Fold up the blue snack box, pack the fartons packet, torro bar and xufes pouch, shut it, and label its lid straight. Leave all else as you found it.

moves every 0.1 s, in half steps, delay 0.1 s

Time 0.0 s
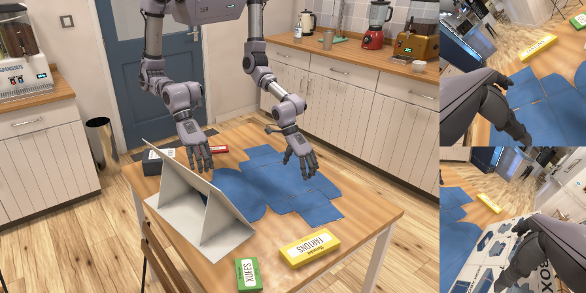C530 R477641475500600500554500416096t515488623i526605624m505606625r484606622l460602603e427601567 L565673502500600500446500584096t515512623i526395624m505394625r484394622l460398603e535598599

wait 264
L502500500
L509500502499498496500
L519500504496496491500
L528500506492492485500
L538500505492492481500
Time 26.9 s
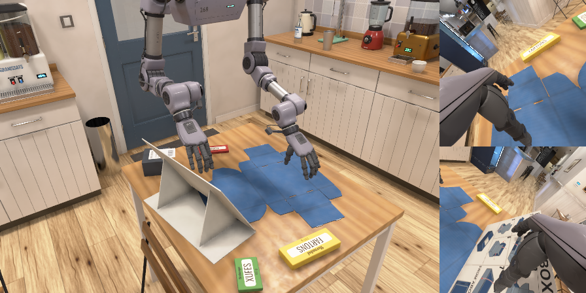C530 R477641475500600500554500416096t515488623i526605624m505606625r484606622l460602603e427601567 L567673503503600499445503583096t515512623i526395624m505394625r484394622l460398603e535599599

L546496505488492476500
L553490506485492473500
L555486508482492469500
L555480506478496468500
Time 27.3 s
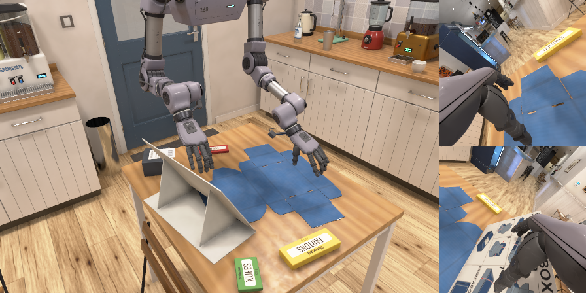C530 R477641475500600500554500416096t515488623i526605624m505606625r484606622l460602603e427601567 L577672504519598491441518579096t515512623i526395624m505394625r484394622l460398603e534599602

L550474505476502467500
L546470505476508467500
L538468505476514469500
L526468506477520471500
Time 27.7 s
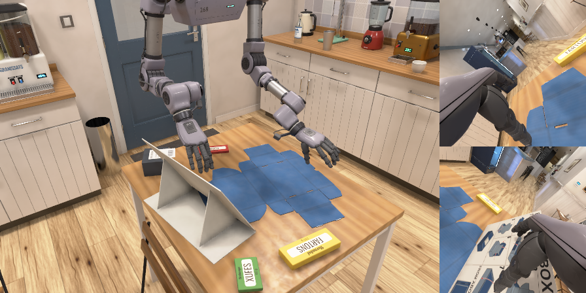C530 R476641475500600500554500416096t515488623i526605624m505606625r484606622l460602603e427601567 L588667504540588476449544574096t515512623i526395624m505394625r484394622l460398603e534600606

L514470505479526474500
L501464494482540475500
L490456482486556477500
L478460485495566479500
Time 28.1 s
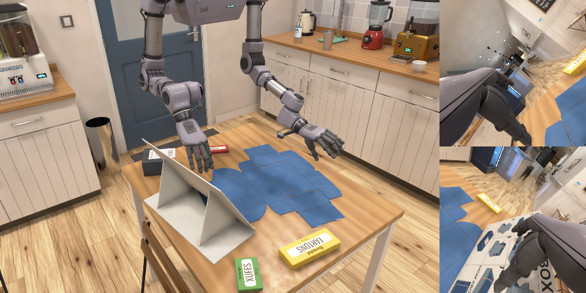C530 R476641475500600500554500416096t515488623i526605624m505606625r484606622l460602603e427601567 L592660503548575454474562574096t515512623i526395624m505394625r484394622l460398603e533601611

L470472493504568491500
L471480499512562505500
L484486510522554513500
L493496524530544515500
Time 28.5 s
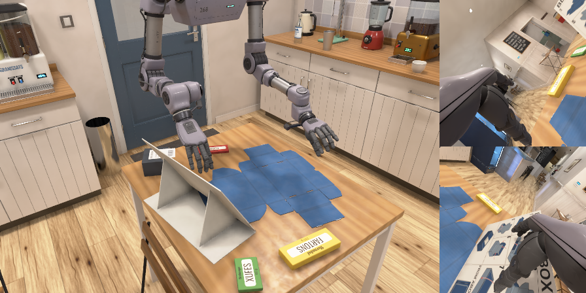C530 R476641475500600500554500416096t515488623i526605624m505606625r484606622l460602603e427601567 L585653501528572436514563577096t515512623i526395624m505394625r484394622l460398603e538602613

L501504539539536516500
L510510549542524515500
L516510552544516512500
L520508551542508511500
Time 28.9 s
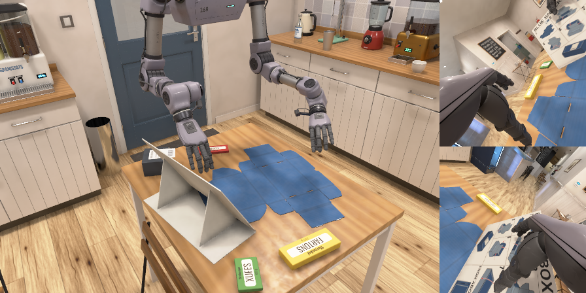C530 R477641475500600500554500416096t515488623i526605624m505606625r484606622l460602603e427601567 L584654509504588453529544585096t515512623i526395624m505394625r484394622l460398603e544602613

L524504548539504507500
L521502544532500507500
L518500535528498504500
L514498523519498502500
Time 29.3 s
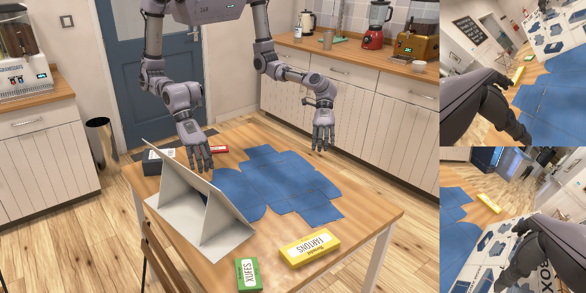C530 R477641475500600500554500416096t515488623i526605624m505606625r484606622l460602603e427601567 L588656520497597478530522593096t515512623i526395624m505394625r484394622l460398603e549601613

L507498511
hold
hold
hold
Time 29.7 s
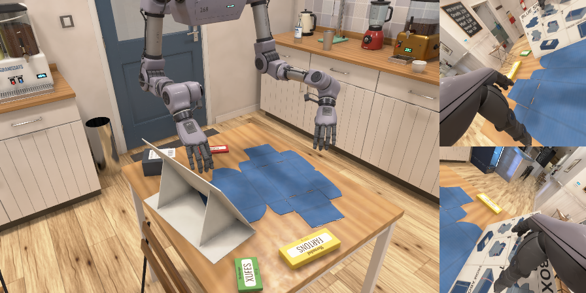C530 R477641475500600500554500416096t515488623i526605624m505606625r484606622l460602603e427601567 L590656524496599486529514595096t515512623i526395624m505394625r484394622l460398603e550601613

hold
L500500500
hold
R507500504 L500500500502500500500
R524500515
R543500527
R551500533
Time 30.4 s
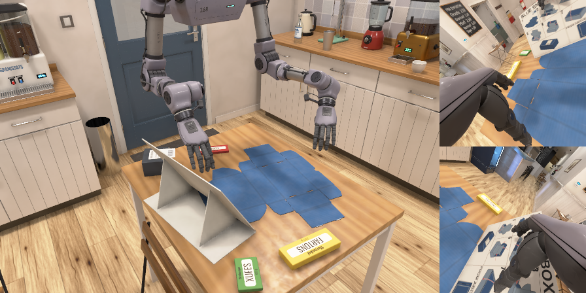C530 R478641476500600500554500416096t515488623i526605624m505606625r484606622l460602603e430602569 L590656523496599487529514595096t515512623i526395624m505394625r484394622l460398603e550601612

R546500530
R527500518
hold
hold
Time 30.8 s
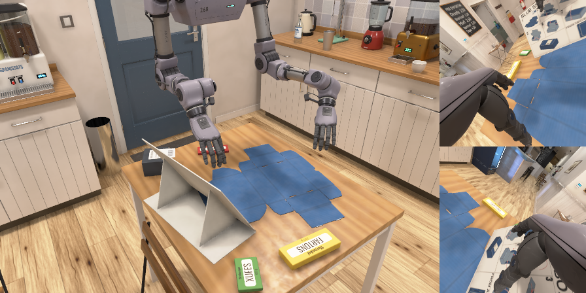C530 R487641482500600500554500416096t515488623i526605624m505606625r484606622l460602603e442602576 L590656524496599487529513595096t515512623i526395624m505394625r484394622l460398603e550601612

hold
hold
hold
hold
B504502498
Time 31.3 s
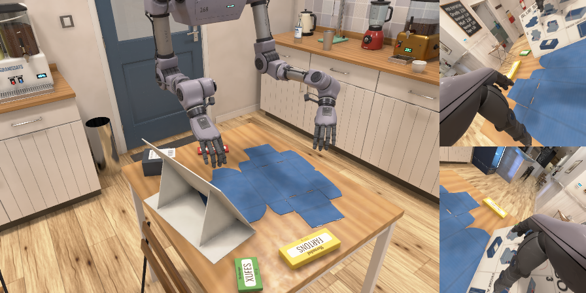C530 R487641482500600500554500416096t515488623i526605624m505606625r484606622l460602603e442602576 L590656524496599487529514595096t515512623i526395624m505394625r484394622l460398603e550601612

B513508494
B525515489
B537522484
B547527480
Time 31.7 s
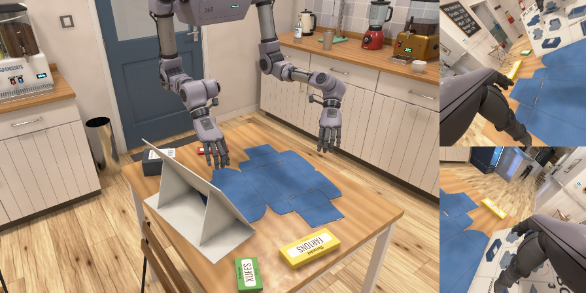C530 R491641479500600500552500415096t515488623i526605624m505606625r484606622l460602603e447602574 L595656518496599487531514594096t515512623i526395624m505394625r484394622l460398603e555601609

R503498497 B552530477
B555532476
B553531477
B547528479
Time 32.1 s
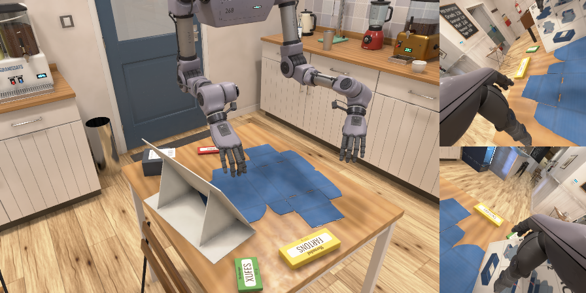C530 R505641467500600500547500412096t515488623i526605624m505606625r484606622l460602603e466602565 L611656499495599487537513592096t515512623i526395624m505394625r484394622l460398603e576601593

B537522484
B526515488
B513507494
hold
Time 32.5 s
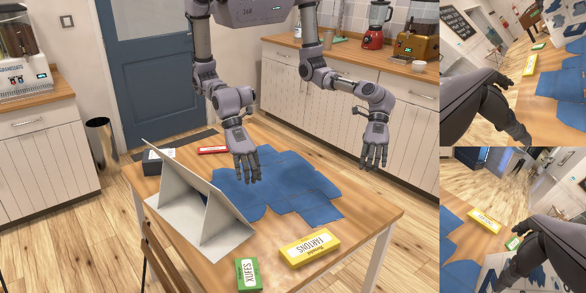C530 R514640458500600500543500410096t515488623i526605624m505606625r484606622l460602603e481602557 L622656486495599488541514590096t515512623i526395624m505394625r484394622l460398603e592601580

hold
hold
hold
hold
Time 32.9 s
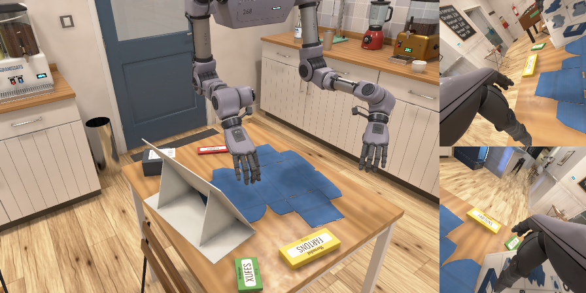C530 R514641459500600500543500410096t515488623i526605624m505606625r484606622l460602603e481602557 L621656486494599488541514590096t515512623i526395624m505394625r484394622l460398603e593601580

hold
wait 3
R500506500e500506500 L500506500e500506500
R500520500e500520500 L500520500e500520500
R500530500e500530500 L500530500e500530500
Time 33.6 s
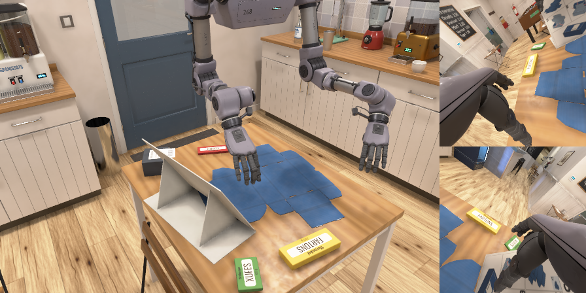C530 R514641459500600500543500410096t515488623i526605624m505606625r484606622l460602603e481603557 L621657486494599488542514590096t515512623i526395624m505394625r484394622l460398603e593601579

R500528500e500530500 L500528500e500530500
R500514500e500518500 L500514500e500518500
hold
hold
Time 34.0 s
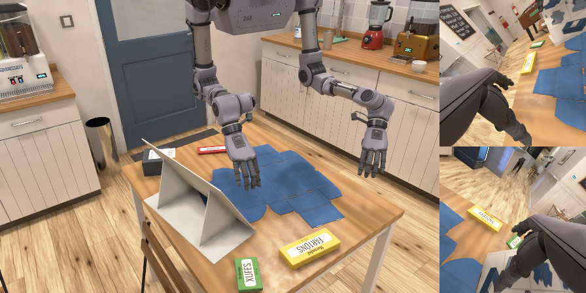C530 R514646459500600500543500410096t515488623i526605624m505606625r484606622l460602603e481608557 L621661486494599488542514590096t515512623i526395624m505394625r484394622l460398603e593607579

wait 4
Lt514491502i501494498m500497500
Lt545464498i502482491m500486497r499494498l500499499
Lt560434481i503473483m500477494r498484493l499496497
Lt543413461i504469477m500465485r497469482l497488491
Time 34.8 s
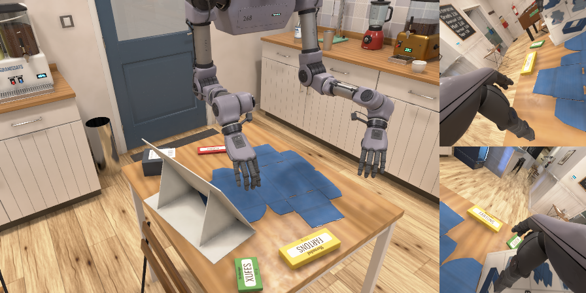C530 R514646459500600500543500410096t515488623i526605624m505606625r484606622l460602603e481608557 L621661486494599488542514590096t531503625i526389622m505390625r484393621l460398603e593607580

Lt504416453i502480483m500470483r497474485l495479482
Lt481444467m500481487r498479484l496484486
Lt483476486m500491492r499492493l498492492
Lt490494500i500502502m500503502
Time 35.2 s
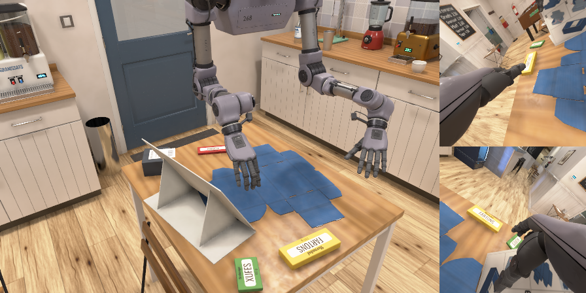C530 R514646459500600500543500410096t515488623i526605624m505606625r484606622l460602603e481608557 L621661486494599488541514590034t570406578i530360601m505353608r481361604l457381590e593607580

Lt493505509i499508508m500540520r502521514l501505505
Lt488512515i498520516m500592507r507575516l508537517
Lt479518515i497523516m500602462r509602479l516574501
Lt476516510i498519512m500569442r506580445l515576463
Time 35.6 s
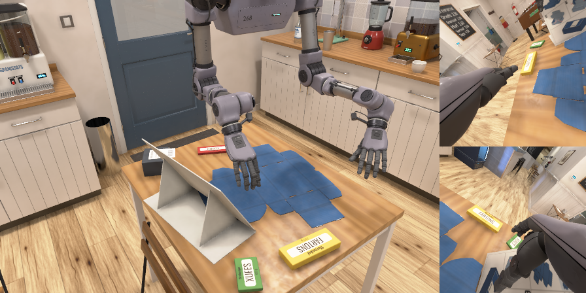C530 R514646459500600500543500410096t515488623i526605624m505606625r484606622l460602603e481608557 L621661486494599488541514590011t558406585i529368609m505392626r483383617l458389596e593607580

Lt482510504i499511506l509547452
Lt492509501i500504502
Lt498509499i500505502m500500493l500500491
Lt498508496m500499495r500499496l500499495
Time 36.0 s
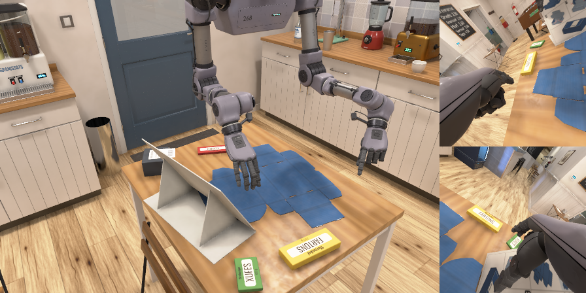C530 R514646459500600500543500410096t515488623i526605624m505606625r484606622l460602603e481608557 L621661486494599488541514590000t535412600i527387620m505461569r489463563l473465559e593607580

Lt498508498
Lt498504499
Rt501501500i500501500 Lt499503499
Rt524515503i501509496m500505499r500501500
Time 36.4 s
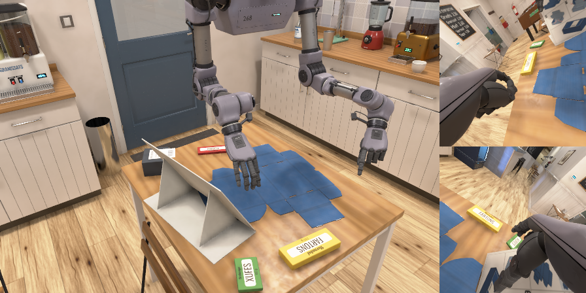C530 R514646459500600500543500410096t515488623i526605624m505606625r484606622l460602603e481608557 L621661486494599488542514590000t533420595i526390622m505460564r489462559l473464555e593607580

Rt552545494i502520490m500517497r499510496l499503498
Rt559574475i504535475m500530490r498521491l499506496
Rt531590456i504532474m500538481r497526486l497514489
Rt495576457i502519482m500529481r497526482l496520482
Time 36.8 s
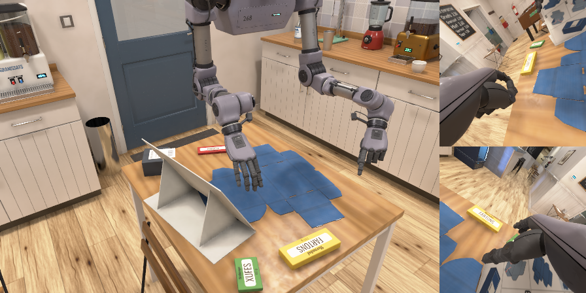C530 R514646459500600500543500410082t565525619i528623616m505623622r483616618l460603602e481608557 L621661486494599488542514590000t533422594i526390622m505460564r489462559l473464555e593607580

Rm500515488r498515489l497515486
Rt485517491i500503497m500503496r499510491l499506494
Rt491503502i500497503m500485511r500500499l500501499
Rt492493510i498486512m500434521r504465518l503487510
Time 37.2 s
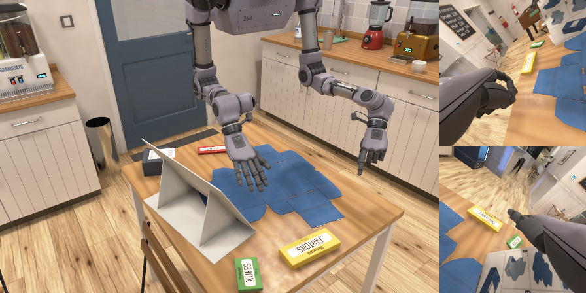C530 R514646459500600500543500410030t562600576i530640601m505651605r480641602l456621587e481608557 L621661486494599488542514590000t533422594i526390622m505460564r489462559l473464555e593607580

Rt485486515i497475518m500397490r508413508l511450517
Rt478481514i498480513m500410453r508400466l517420493
Rt480483511m500452441r505432440l514431458
Rt487492504i499491504m500490463r501478449l507463453
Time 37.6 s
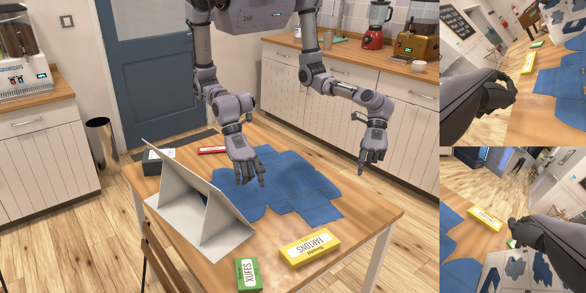C530 R514646459500600500543500410000t547588591i527619617m505550602r488559610l467572604e481608557 L621661486494599488542514590000t533422594i526390622m505460564r489462559l473464555e593607580

Rt494495501
Rt497498500m500500496r500501495
Rm500500498l500501496
Rt499499500
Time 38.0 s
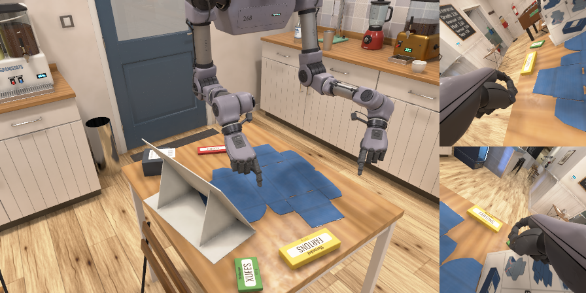C530 R514646459500600500543500410000t533579595i526610621m505540565r489537560l473535558e481608557 L621661486494599488542514590000t533422594i526390622m505460564r489462559l473464555e593607580

hold
R495514524500492498500 L494520508498502500500
R485534559497480497500 L486552520496506501500
R476550590497472495500 L479578532497508503500
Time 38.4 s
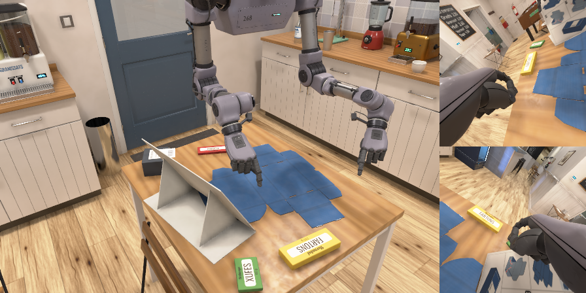C530 R514647460501600500545499410000t532578595i526610621m505540564r489537559l473536555e480608559 L621662486494599487542514590000t533422594i526390622m505460564r489462559l473464555e593607580

R475554596497468495500 L477584532497508503500
R477554594497468495500 L476582528495508503500
R477552594496468493500 L476582528495508503500
R475554596496468493500 L479582532496510501500
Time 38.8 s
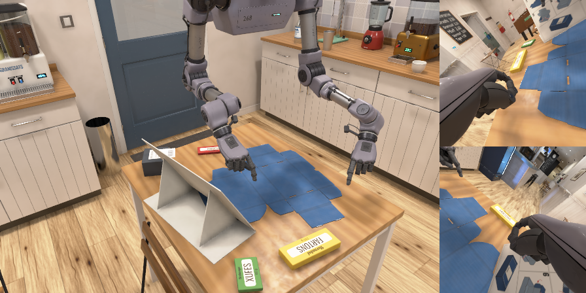C530 R509657478504600498562496422000t532578595i526610621m505540564r489537559l473536555e469603574 L616679492491598485547517587000t533422594i526390622m505460564r489462559l473464555e593607582

R476552592496468493500 L478580530496510501500
R477554594497468495500 L485560522496506501500
R477554594497468495500 L493528512
R477554596496468493500
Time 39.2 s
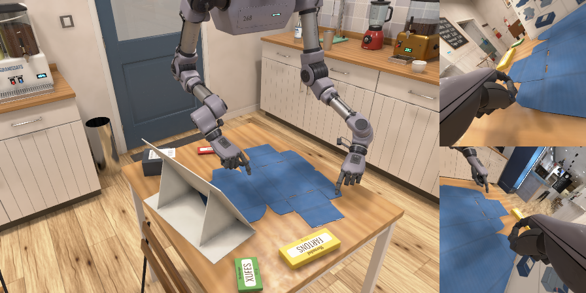C530 R505668498509600496578491438000t532578595i526610621m505540564r489537559l473536555e457596585 L612695498489598483552520583000t533422594i526390622m505460564r489462559l473464555e595606580

R477556594498468492500
R477554594499468494500
R477554594497468495500
R476552592496468493500 L500500500
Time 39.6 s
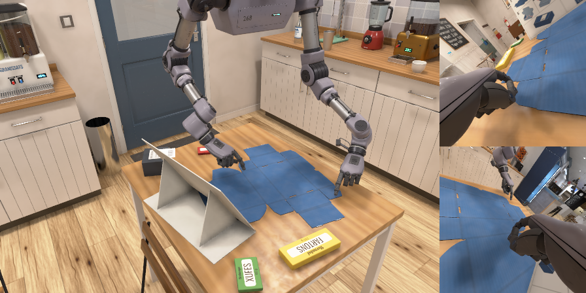C530 R500679517513599496590486458000t532578595i526610621m505540564r489537559l473536555e448589590 L612695499489598482552521583000t533422594i526390622m505460564r489462559l473464555e595606580

R476552592498468492500
R477554594499468494500
R478554591497468495500
R485540567499476494500
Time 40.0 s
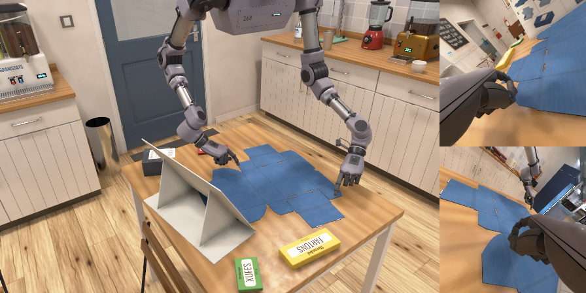C530 R495690537518598497596482479000t532578595i526610621m505540564r489537559l473536555e443587590 L611695498489598482552521583000t533422594i526390622m505460564r489462559l473464555e595606580

R491520533
R499504504500496500500
R501500498500498500500
hold
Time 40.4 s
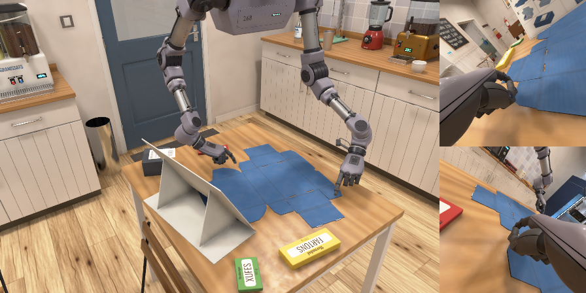C530 R493695545521598497597479489000t532578595i526610621m505540564r489537559l473536555e443587590 L612695498489598482552521583000t533422594i526390622m505460564r489462559l473464555e595606580

R500500500
hold
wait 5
R498500500
hold
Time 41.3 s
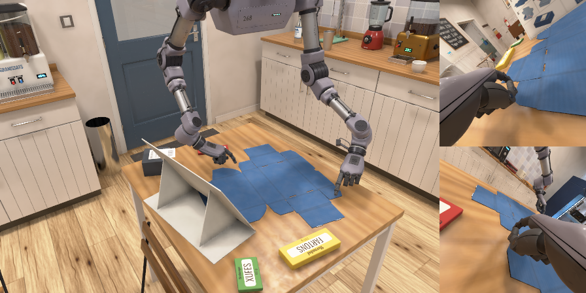C530 R493695545521598498597479490000t532578595i526610621m505540564r489537559l473536555e443587589 L612695499489598482552521583000t533422594i526390622m505460564r489462559l473464555e595606580

hold
hold
hold
hold
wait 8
